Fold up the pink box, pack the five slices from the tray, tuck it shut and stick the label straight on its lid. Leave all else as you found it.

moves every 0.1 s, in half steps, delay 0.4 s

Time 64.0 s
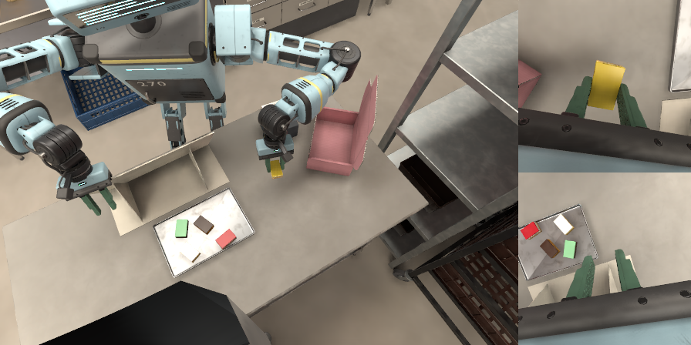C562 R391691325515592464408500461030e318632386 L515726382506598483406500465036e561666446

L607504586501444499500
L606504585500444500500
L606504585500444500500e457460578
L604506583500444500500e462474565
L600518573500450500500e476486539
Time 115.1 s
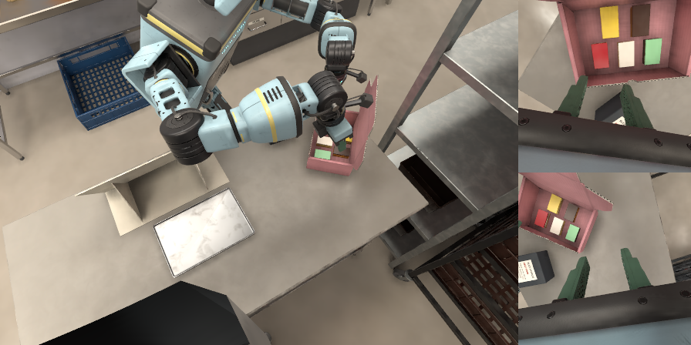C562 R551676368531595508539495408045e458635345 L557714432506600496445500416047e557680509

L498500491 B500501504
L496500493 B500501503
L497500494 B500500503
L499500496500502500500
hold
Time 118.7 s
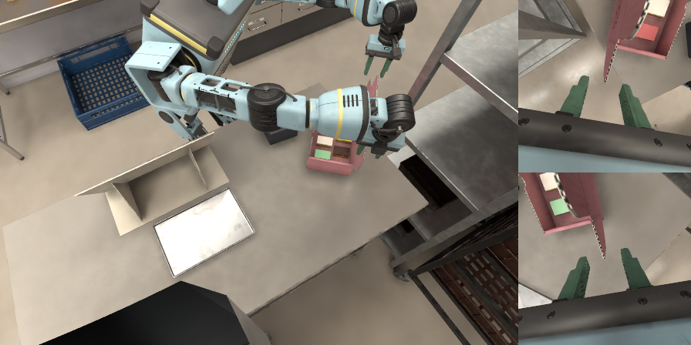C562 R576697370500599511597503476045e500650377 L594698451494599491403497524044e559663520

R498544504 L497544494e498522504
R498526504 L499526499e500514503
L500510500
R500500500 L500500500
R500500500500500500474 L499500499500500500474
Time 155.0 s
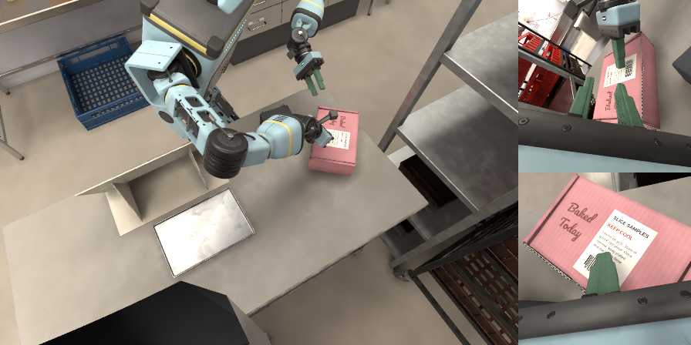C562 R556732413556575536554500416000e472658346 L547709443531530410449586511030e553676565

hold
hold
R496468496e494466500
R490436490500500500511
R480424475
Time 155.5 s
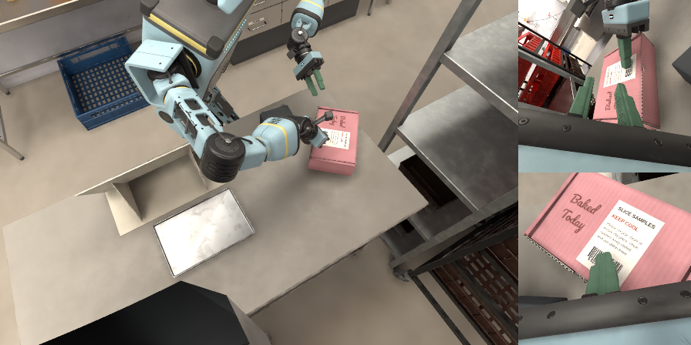C562 R555734413556574536554500416000e472659346 L547709443531530410449586511030e553676565

R466434460499498501520
R462440450
R462442448500500500510e425494472
R461444449e419504471
R462448453e426498479
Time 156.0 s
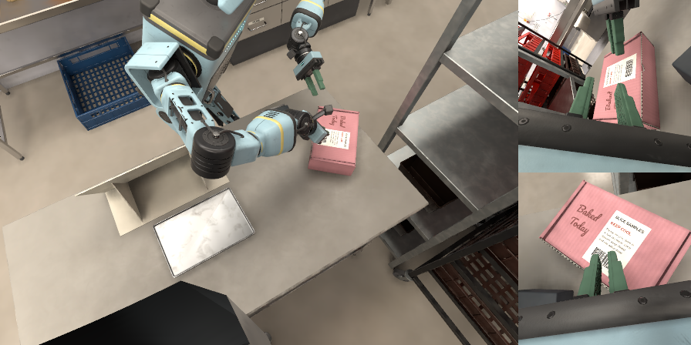C562 R550718406556575536554499416020e464648343 L547709443531530410449586511030e553676565

R477466472
hold
R501500499
hold
hold
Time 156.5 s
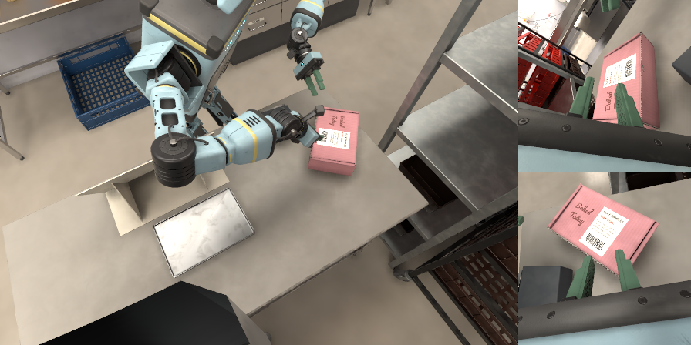C562 R542706395557574536554500416030e446647337 L547709443531530410449586511030e553676565

hold
hold
hold
hold
hold
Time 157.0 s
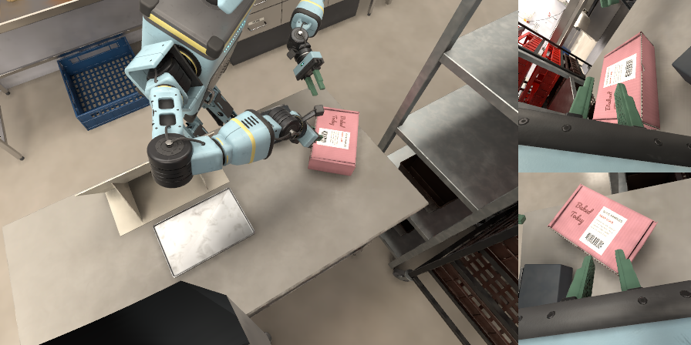C562 R542706395556574536554500416030e446647337 L547709443531530410449586511030e553676565

hold
hold
hold
hold
hold
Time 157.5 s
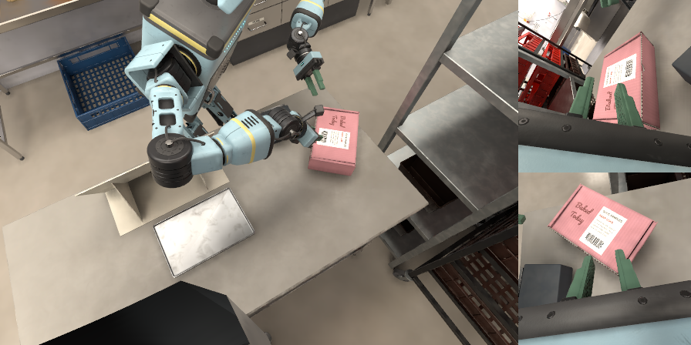C562 R542706395556574536554500416030e446647337 L547709443531530410449586511030e553676565

hold
hold
hold
hold
hold
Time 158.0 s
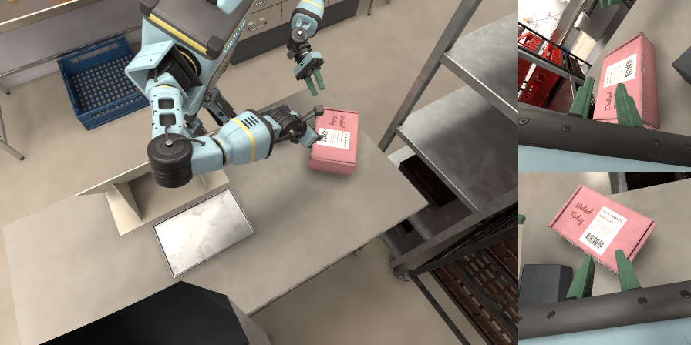C562 R542706395556574536554500416030e446647337 L547709443531530410449586511030e553676565

done
